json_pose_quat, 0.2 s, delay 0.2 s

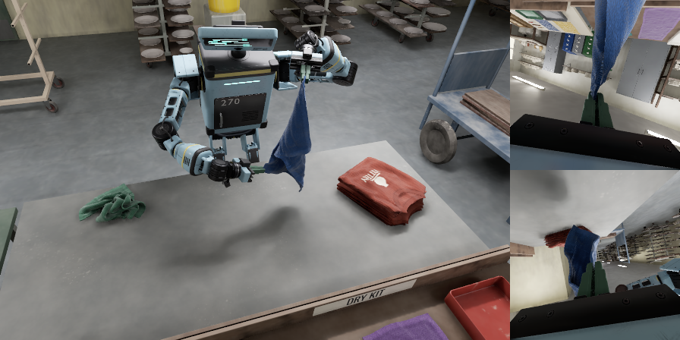R 538 -15 1032, -21 91 -36, -97 -24 -4, 2. L 569 118 1449, 90 -36 -22, 37 93 -4, 3. Base. Camera 1593 -355 2004, -72 21 -66, 26 96 3
{"right": {"position": [0.538, -0.015, 1.032], "rotation": [0.360, -0.656, 0.499, 0.436], "gripper": 0.002}, "left": {"position": [0.569, 0.118, 1.449], "rotation": [0.609, 0.134, 0.771, -0.130], "gripper": 0.003}, "base": [0.000, 0.000, 0.000]}

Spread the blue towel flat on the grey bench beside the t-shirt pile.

{"right": {"position": [0.551, -0.038, 1.047], "rotation": [0.375, -0.681, 0.521, 0.353], "gripper": 0.000}, "left": {"position": [0.579, 0.136, 1.437], "rotation": [0.583, 0.033, 0.802, -0.126], "gripper": 0.000}}
